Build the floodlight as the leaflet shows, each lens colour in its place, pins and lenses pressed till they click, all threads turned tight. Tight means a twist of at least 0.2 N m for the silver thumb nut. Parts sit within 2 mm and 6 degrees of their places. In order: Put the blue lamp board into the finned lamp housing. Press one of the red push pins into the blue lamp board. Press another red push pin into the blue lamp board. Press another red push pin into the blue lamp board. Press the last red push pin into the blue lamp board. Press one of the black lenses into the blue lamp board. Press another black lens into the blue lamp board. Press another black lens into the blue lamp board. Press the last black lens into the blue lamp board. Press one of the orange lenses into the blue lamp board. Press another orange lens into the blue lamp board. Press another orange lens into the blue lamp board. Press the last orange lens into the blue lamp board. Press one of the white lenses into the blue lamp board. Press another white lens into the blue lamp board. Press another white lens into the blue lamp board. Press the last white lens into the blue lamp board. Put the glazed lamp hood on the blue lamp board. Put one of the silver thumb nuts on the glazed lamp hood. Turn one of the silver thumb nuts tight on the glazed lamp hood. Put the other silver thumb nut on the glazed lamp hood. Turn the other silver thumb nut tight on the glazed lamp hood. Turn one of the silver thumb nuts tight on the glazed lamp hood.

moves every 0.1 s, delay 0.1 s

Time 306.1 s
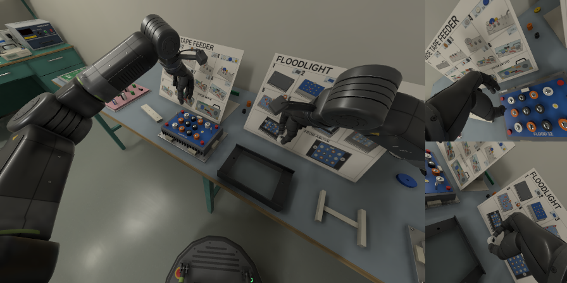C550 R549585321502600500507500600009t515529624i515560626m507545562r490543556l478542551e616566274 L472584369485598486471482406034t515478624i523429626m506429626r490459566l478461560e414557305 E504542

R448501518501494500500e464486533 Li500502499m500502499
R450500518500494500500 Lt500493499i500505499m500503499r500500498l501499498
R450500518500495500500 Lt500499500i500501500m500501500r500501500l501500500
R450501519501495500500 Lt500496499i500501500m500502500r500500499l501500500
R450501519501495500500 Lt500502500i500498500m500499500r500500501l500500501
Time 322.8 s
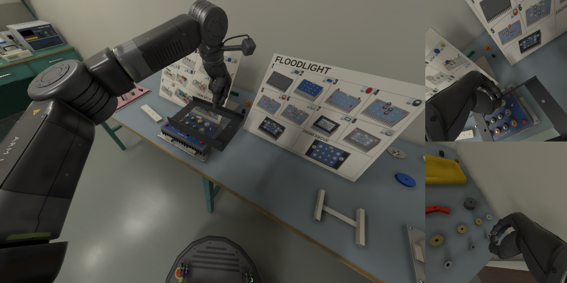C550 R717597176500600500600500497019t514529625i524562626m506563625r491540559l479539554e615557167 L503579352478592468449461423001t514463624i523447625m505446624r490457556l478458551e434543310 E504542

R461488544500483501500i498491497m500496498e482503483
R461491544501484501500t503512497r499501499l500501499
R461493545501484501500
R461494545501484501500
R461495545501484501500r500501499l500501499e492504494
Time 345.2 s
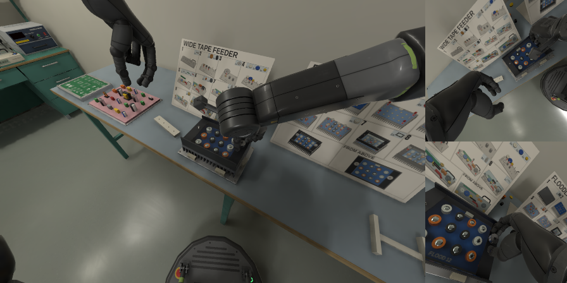C550 R522595322500600500550500587031t515524625i524570626m506570626r490540566l479539559e580518288 L456544326474591466454458422023t515472624i523434625m507434626r490459566l479460559e397521286 E504542

R502499499500443501500
R502499499500444501500
R502499499500448501500
R502499500500454501500
R501499501500460501500e521513487
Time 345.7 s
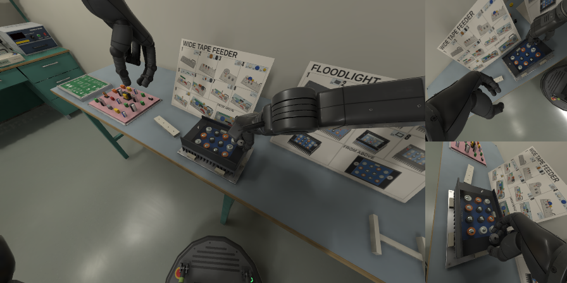C550 R522595321501600500458500591031t515524625i524570626m506570626r490540566l479539559e605527278 L456544326474591466454458422023t515472624i523434625m507434626r490459566l479460559e396521286 E504542

R501499501500466501500
R500499501501475501500
R500499500501486500500
R500499499500495500500
hold
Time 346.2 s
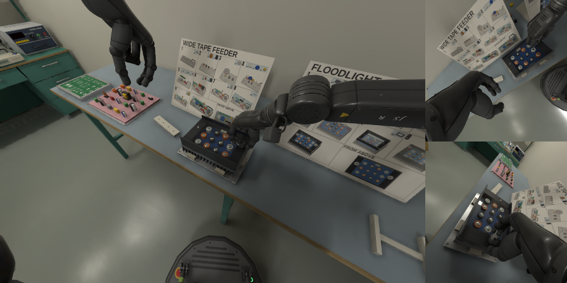C550 R522595322500600500423500563031t515524625i524570626m506570626r490540566l479539559e612532274 L456543326474591466454458422023t515472624i523434625m507434626r490459566l479460559e396521286 E504542

hold
hold
hold
R501500499
L501499498
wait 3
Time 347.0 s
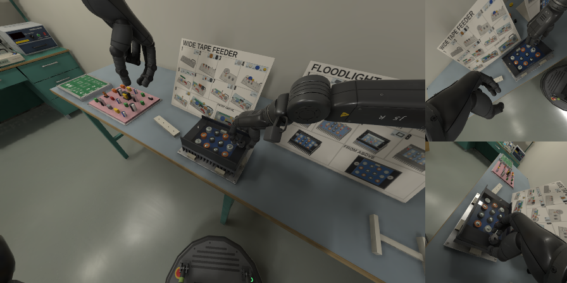C550 R523595322500600500423500563031t515524625i524570626m506570626r490540566l479539559e612532274 L456543325474591466454458422023t515472624i523434625m507434626r490459566l479460559e397521286 E504542

R500499499500499500500t500505500i500493500m500495500
R500499499500498500500t500506500
R500499499500497500500t500506500i500493500m500494500
Rt500505499i500497499m500499499
R501499499500502500500t500505500
R501499498500508500500t500504499i499495499m500497499e498493499
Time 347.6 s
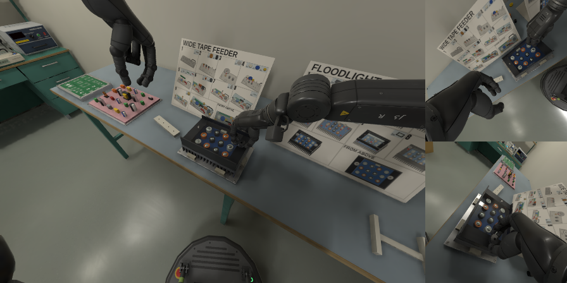C550 R522595322500600500421500561021t515529625i524565626m506566626r490540566l479539559e612533274 L456543325474591466454458422023t515472624i523434625m507434626r490459566l479460559e397521286 E504542

R501499498500518499500t501507498i499492498m500494498r500500498l500500498
R500499498500526499500r500500497
R500500498500535500500t501507498i498491498m500493498l501500497e488492508
R500499499500542500500t502508498r500500497
R500499499500548500500t502509498i498491498m500493498r500500497l501501498
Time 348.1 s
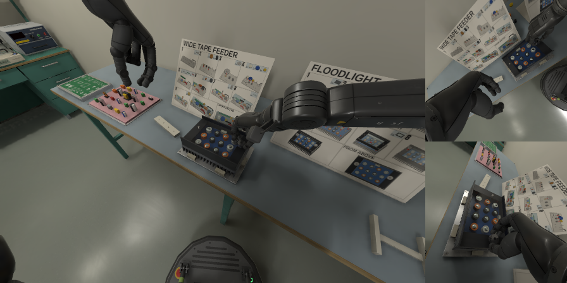C550 R523595322500600500447500585019t514531624i525564626m506566625r490540563l479539557e609528275 L456544325474591466454458422023t515472624i523434625m507434626r490459566l479460559e397521286 E504542

R500499498500553499500t502509497l500500498
R500500498500555499500t502510497r500500497l500500498e449482525
R500500499500556499500l500500498
R500499499500556499500 L501499499
R500499499500556499500r500501498l500501498
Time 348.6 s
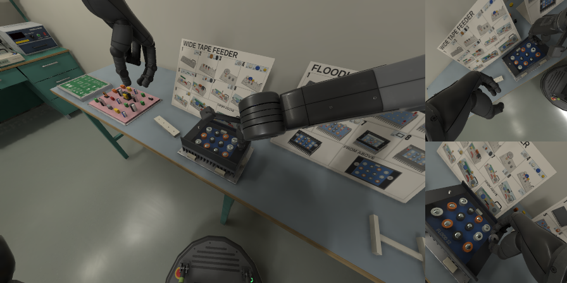C550 R522595322499600500534500594018t515531624i525563626m507564625r491540559l479540554e588521286 L456544325474591466454458422023t515472624i523434625m507434626r490459566l479460559e397521286 E504542

R500499499500555499500
R500499499500555500500e461504512
R500499499500555500500m499495498r499501499l500501499e468503508
R500499499500555500500
R500499499500555500500e481510507
